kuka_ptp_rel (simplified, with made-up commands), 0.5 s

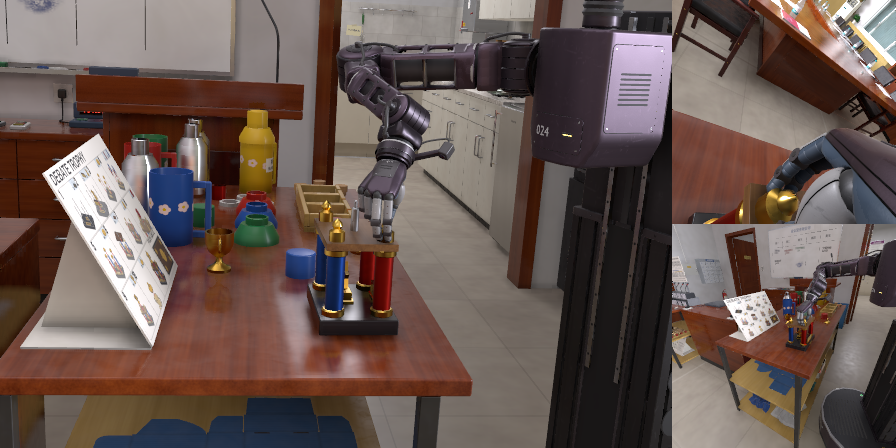R joints 87 45 -107 130 43 -54 60, 415 -38 928, 0 0 -100, 76 65 0, 14, tips 4 25 103, 20 51 105, 6 53 105, -8 34 49, -18 34 44. Torso joints 683. Base. Camera 1051 1065 1245, -43 -87 -23, -90 43 5

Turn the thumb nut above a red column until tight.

PTP_REL {A1 -0.98, A2 -3.15, A3 0.43, A4 1.89, A5 -4.30, A6 -11.04, A7 15.57}
GRIP(0.0)
SET_thumb({thumb_x 4.5, thumb_y 1.1, thumb_z -1.1})
SET_middle({middle_x -0.1, middle_y -1.2, middle_z -0.6})
SET_ring({ring_x -0.8, ring_y 1.4, ring_z -1.9})
SET_little({little_x -0.2, little_y 1.0, little_z -0.5})
